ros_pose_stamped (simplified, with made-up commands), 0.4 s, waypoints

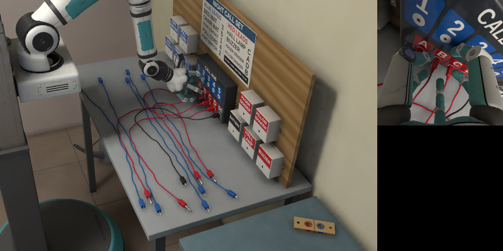R 663 34 94, 80 -3 -59, -22 -94 -25, 51, tips 0 -34 147, 42 -13 149, 19 26 146, -20 27 147, -32 -10 147. Base. Camera -97 -1507 1201, 34 72 -60, 92 -40 5
pose: {position: {x: 0.6633, y: 0.0341, z: 0.0941}, orientation: {x: -0.878, y: 0.159, z: -0.447, w: 0.061}}
gripper: {position: 0.0508}
thumb: {thumb_x: 0.0000, thumb_y: -0.0335, thumb_z: 0.1466}
index: {index_x: 0.0422, index_y: -0.0133, index_z: 0.1488}
middle: {middle_x: 0.0195, middle_y: 0.0264, middle_z: 0.1465}
ring: {ring_x: -0.0199, ring_y: 0.0275, ring_z: 0.1466}
little: {little_x: -0.0315, little_y: -0.0099, little_z: 0.1468}
base: {forward: 0.0000, left: 0.0000, turn_left: 0.000}

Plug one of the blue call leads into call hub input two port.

pose: {position: {x: 0.6250, y: 0.0726, z: 0.1360}, orientation: {x: -0.911, y: 0.100, z: -0.393, w: 0.079}}
gripper: {position: 0.0507}
thumb: {thumb_x: 0.0000, thumb_y: -0.0333, thumb_z: 0.1466}
index: {index_x: 0.0319, index_y: -0.0107, index_z: 0.1469}
middle: {middle_x: 0.0197, middle_y: 0.0266, middle_z: 0.1466}
ring: {ring_x: -0.0197, ring_y: 0.0278, ring_z: 0.1465}
little: {little_x: -0.0314, little_y: -0.0099, little_z: 0.1468}
base: {forward: 0.0001, left: 0.0000, turn_left: 0.000}
